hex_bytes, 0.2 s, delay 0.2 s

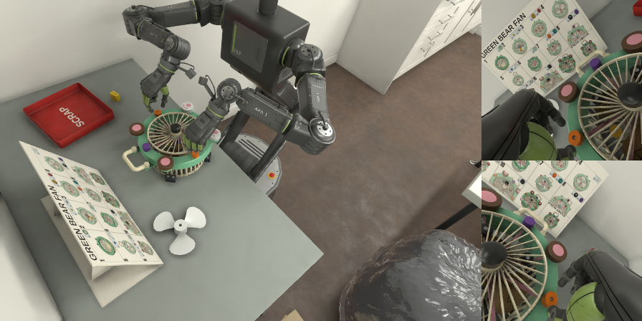R -202 806 827, -1 100 1, -76 0 -65, 18, tips 15 24 124, 15 69 125, 6 44 74, -10 40 66, -22 39 59. L -51 798 655, 0 100 0, 76 0 65, 17, tips 15 -24 124, 15 -69 125, 6 -43 74, -10 -40 66, -21 -39 60. Base. Camera 962, 9 79 60, 99 -12 0

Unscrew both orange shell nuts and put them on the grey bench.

805803883800800800D188008008008008008008008008008008008008008008007FD800878800800800D1A800800800800800800800800800800800800800800800800800800
